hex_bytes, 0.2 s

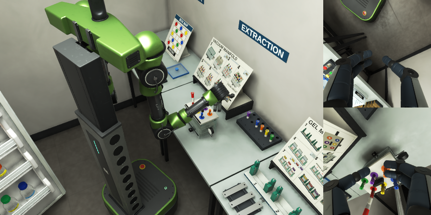R 238 1147 1129, 2 99 15, -17 16 -97, 27, tips 0 -23 129, 12 22 131, -12 22 131. L -495 1202 1508, 13 99 -4, -95 14 27, 22, tips 0 20 146, 12 -19 146, -12 -18 146. Base. Camera 2148, -5 71 70, 100 7 0

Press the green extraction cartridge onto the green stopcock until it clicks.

A3F8988D4807833941C85800800800800800800800800800800800800800800800D2C800800800800800800800800800800800800
